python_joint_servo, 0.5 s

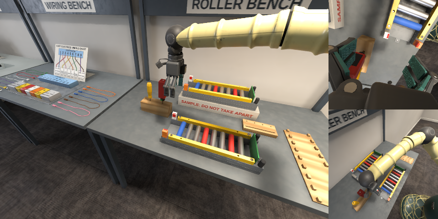R joints 124 14 71 90 123 82 -14, 707 121 219, -1 0 -100, -99 13 1, 112. Torso joints 530. Base. Camera 134 21 542, 77 20 -61, 25 -97 0
arm.servo_j([2.157, 0.238, 1.239, 1.573, 2.152, 1.425, -0.244])
arm.gripper.move(0.112)
torso.move(0.530)
base.move(0.000, 0.000, 0.000)

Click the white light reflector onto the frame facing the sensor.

arm.servo_j([2.126, 0.138, 1.246, 1.441, 2.157, 1.444, -0.267])
